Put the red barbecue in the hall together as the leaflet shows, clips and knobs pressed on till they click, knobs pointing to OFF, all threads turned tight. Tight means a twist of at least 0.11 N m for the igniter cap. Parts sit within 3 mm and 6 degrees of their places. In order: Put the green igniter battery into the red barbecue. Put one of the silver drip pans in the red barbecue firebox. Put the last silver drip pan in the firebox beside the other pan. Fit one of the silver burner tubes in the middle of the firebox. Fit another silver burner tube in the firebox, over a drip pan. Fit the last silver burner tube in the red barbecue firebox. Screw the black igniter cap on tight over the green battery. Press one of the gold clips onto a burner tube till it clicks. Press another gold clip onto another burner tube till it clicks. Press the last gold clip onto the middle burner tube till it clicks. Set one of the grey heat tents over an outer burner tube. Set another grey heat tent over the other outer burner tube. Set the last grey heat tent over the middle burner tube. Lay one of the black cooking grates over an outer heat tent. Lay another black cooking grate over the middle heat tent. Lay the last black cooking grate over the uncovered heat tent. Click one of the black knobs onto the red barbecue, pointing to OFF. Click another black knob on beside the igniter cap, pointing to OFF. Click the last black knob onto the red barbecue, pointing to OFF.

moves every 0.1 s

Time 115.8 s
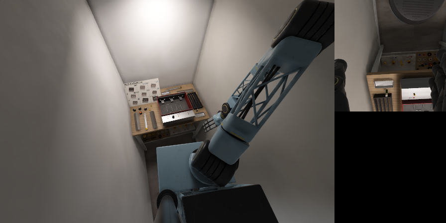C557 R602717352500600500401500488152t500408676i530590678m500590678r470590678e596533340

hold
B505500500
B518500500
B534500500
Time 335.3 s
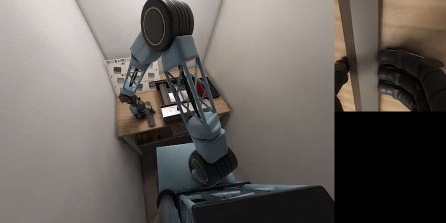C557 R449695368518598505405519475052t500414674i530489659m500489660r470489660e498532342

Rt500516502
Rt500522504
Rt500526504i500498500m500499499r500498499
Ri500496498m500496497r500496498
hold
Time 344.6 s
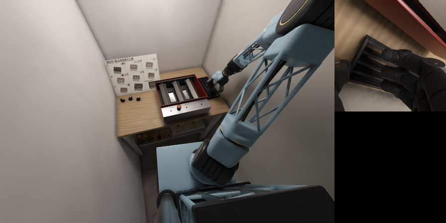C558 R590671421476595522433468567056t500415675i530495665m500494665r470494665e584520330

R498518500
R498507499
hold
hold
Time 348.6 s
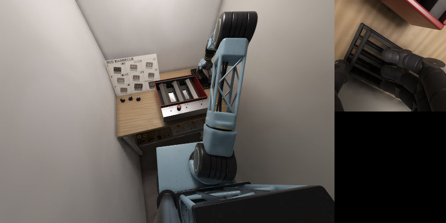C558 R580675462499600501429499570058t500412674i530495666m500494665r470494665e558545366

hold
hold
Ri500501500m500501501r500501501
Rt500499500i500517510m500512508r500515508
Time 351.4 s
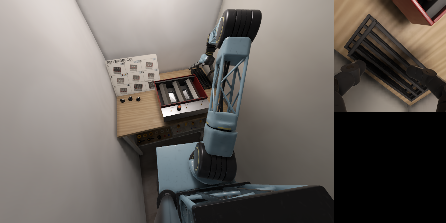C557 R581666465500600500417500556069t500445676i530624657m500537666r470623659e560543365

R502498504500491500500t500509498m500491491
R501500505500491500500t500510493m500490496
R501500505500490500500t500511488m500491499
R501501506500489500500t500511485m500490500
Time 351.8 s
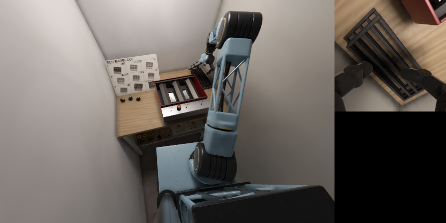C558 R581666467500600500411500545047t500456670i530624657m500527660r470623659e561545365

R502501506500489500500t500510488
R502501506500490500500t500509493m500495500
R502502505500490500500t500507498m500495500
R501502505500490500500t500506500
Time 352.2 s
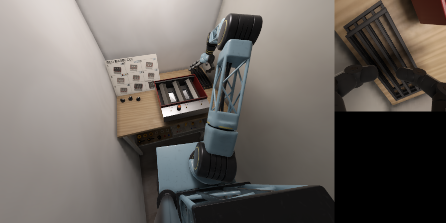C558 R582666469500600500405500531028t500468657i530624657m500519660r470623659e564547367

R501502505501489500500t500505501
R501503505501489500500t500507500
R502504504500490500500
R501505505500490500500t500505500
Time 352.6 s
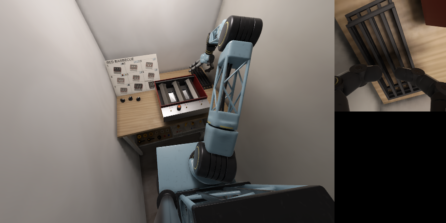C557 R583668471500600500401500514018t500475658i530624657m500517660r470623659e566549368

R501505505500490500500t500505500
R502504505500490500500t500505500
R501505504500490500500t500501499i500499500m500497499r500501499
R501507504500490500500t500501500i500500499m500500499r500502498
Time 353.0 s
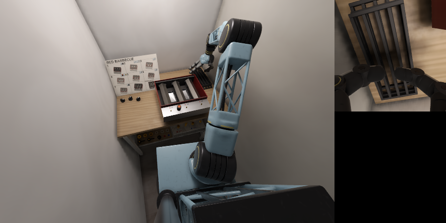C558 R583670473500600500400500500013t500479658i530623658m500516660r470622659e567551369

R501508503500491500500t500501500i500501499m500501500
R501509503500492500500r500503497
R501510503500493500500
R501509503501493500500
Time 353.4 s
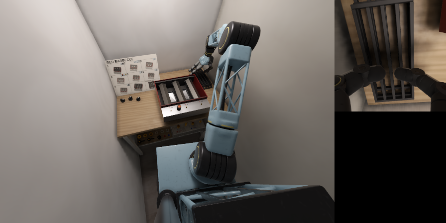C558 R584674475500600500401500488014t500480658i530625656m500517660r470622659e569555371

R501510503501492500500
R501509502500492500500
R500509502500494500500
R500507502500496500500r500504496
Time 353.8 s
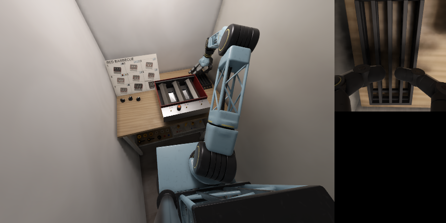C558 R584678476500600500402500478014t500480658i530625657m500517660r470622659e571557372

R500505501500497500500
R500505500500498500500
R500505500500498500500
R500505500500498500500
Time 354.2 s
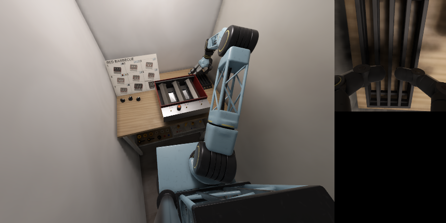C557 R584680476500600500403500475014t500480658i530625657m500517660r470622659e571558373

R500505500500498500500
R500505500500498500500
R500503500
hold
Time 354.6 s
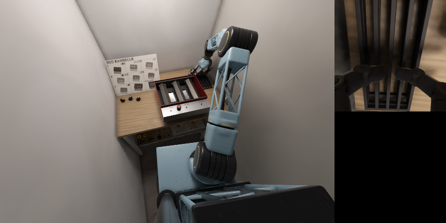C558 R584681476500600500404500473014t500480658i530625657m500517660r470622659e572560374

hold
hold
R499504503t500498500m500502500
R498509506501500500500
R497512506
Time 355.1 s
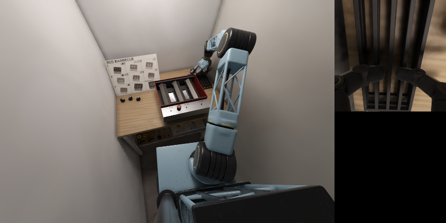C558 R583684477500600501404501473017t500479658i530625657m500519660r470622659e571561374

R498512503
R499510500
R500508500
R500504500
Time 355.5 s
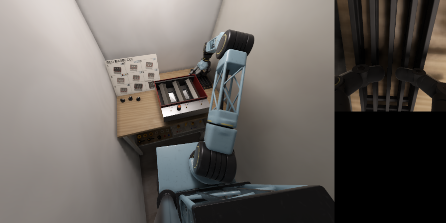C557 R583687478501600501404501473016t500479657i530625657m500519659r470622659e571563376

R500504500
Rm500501501
hold
Rt500501501m500500501r500502498
Rt500504501m500496501
hold
Rt500504501m500496501
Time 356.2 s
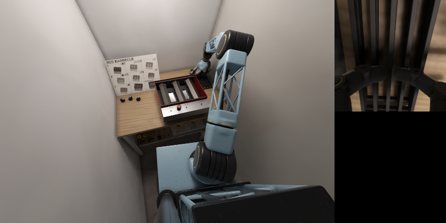C557 R583687478501600501404501473008t500483657i530625657m500515659r470621660e571564376

Rt500503501m500496501
Rt500503501m500496501
Rt500503501m500496501
Rt500504500m500495500
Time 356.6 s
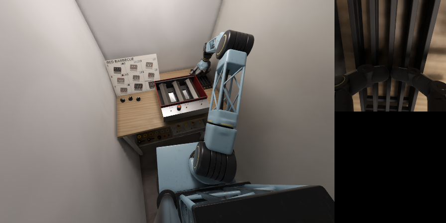C557 R583687478501600501404501473001t500486658i530625657m500511660r470621660e571564376

Rt500501500m500501500
Rt500504497i500497503m500491495r500502498
Rt500510493i500493506m500483489r500498501
Rt500514490i500493506m500476483r500495504
R500501500i500492506r500494505
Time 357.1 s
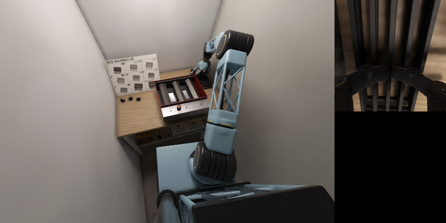C557 R583687478500600501404501473001t500486658i530619662m500510660r470616665e572564376

R500495500t500515490i500492506m500475483r500495504
R500488500i500492506r500496503
R500476500i500492505
R500465500i500492505r500497502
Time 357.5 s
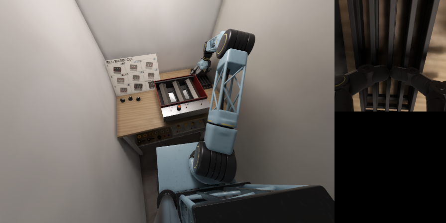C558 R583684478500600501404500473000t500486659i530610668m500509661r470610669e571562375

R500453500i500492505
R500449500i500492505e493479489
R500445499
R497447496
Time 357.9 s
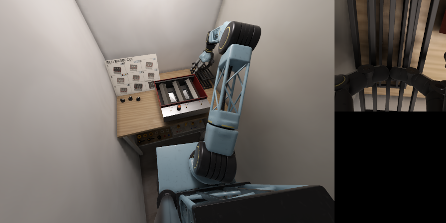C558 R583665478500600501404501473000t500486659i530601674m500509661r470608670e569553370

R491455484r500499501
R484467469
R478481458
R476491455499501500500
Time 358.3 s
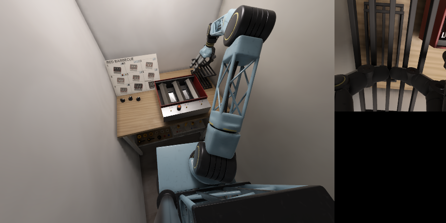C558 R577652467501600501404501473000t500486659i530600675m500509661r470606671e566539360

R476497454499501500500
R476497453
R476496452500501500500
R476496453
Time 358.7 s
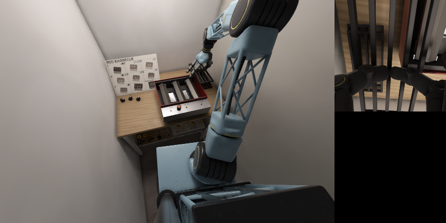C558 R567652448501600502403501474000t500486659i530600675m500509661r470606672e561525347

R475497454
R475497454
R476497455499501500500
R479497459
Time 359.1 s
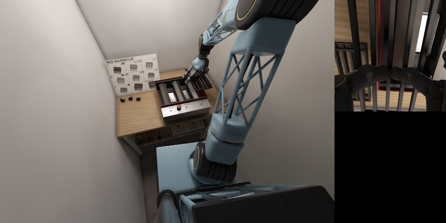C558 R557652429501600502403501475000t500486659i530600675m500509661r470606672e556516334

R483501468
R488505477
R494509488
R498509496
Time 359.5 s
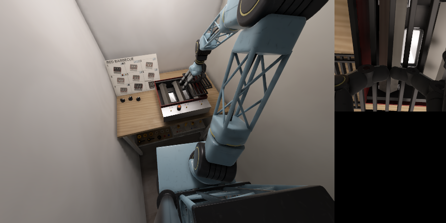C558 R552655419501600501403501476000t500486659i530600675m500509661r470606672e554512329

R500505500
R500500500
hold
hold
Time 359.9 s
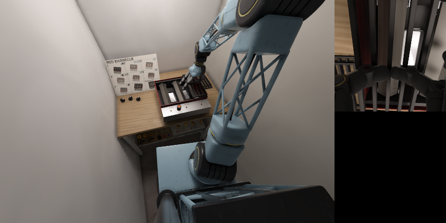C558 R552657419501600501403501476000t500486659i530600675m500509661r470606672e554513330

hold
R500498499
R500499498
R500501499
R500502499
